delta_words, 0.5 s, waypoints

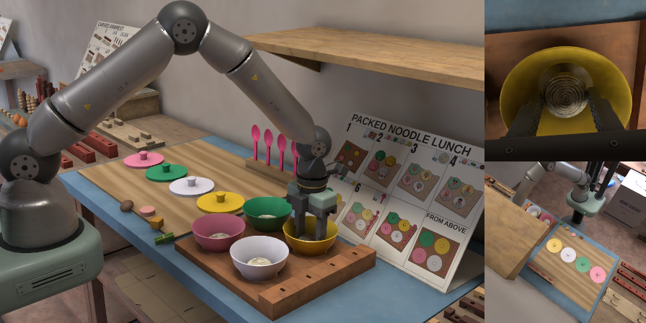R 142 603 1088, 0 100 0, 62 0 -78, 52. Base. Camera 650, -1 36 93, 100 2 0

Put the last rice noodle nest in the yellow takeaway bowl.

R down 5 tipaway 0 open 15 B500500500
